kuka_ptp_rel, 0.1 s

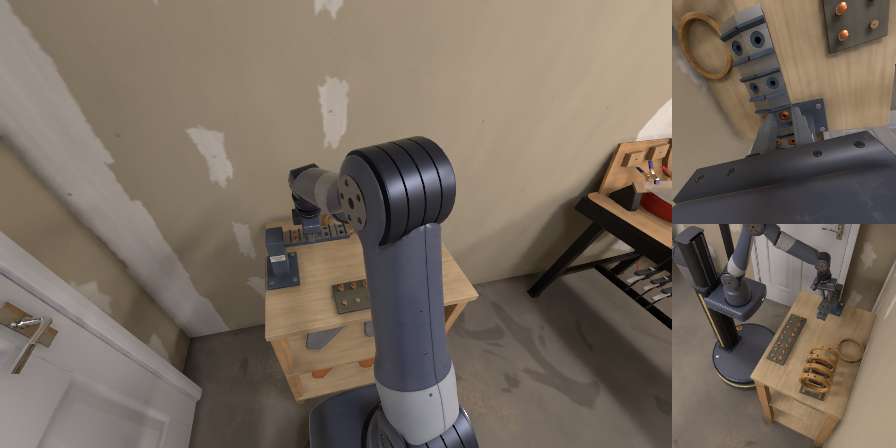R joints -15 32 82 -4 53 -74, 559 125 176, 23 1 -97, -97 -3 -23, 23. Torso joints 539. Base. Head -10 43. Camera 23 140 711, 72 -12 -68, -17 -99 0

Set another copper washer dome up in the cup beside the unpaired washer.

PTP_REL {A1 0.13, A2 -0.79, A3 0.17, A4 0.06, A5 0.61, A6 -0.18}
GRIP(27.6)
